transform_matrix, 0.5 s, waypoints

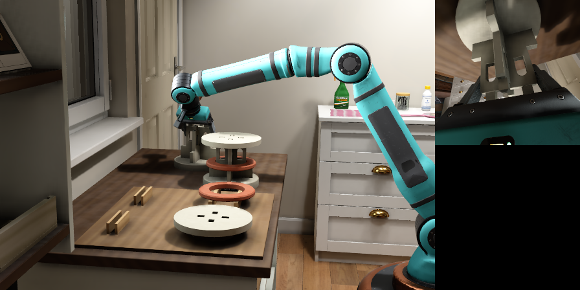R 900 5 117, 5 -61 -79, 100 8 0, 96. Camera -46 1871 515, 42 -89 -21, -90 -43 1
matrix: -0.067 0.997 0.048 0.900 0.787 0.082 -0.611 0.005 -0.613 -0.004 -0.790 0.117; gripper: 0.096

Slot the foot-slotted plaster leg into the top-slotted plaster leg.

matrix: -0.075 0.996 0.052 0.900 0.786 0.091 -0.611 0.006 -0.613 -0.005 -0.790 0.111; gripper: 0.086
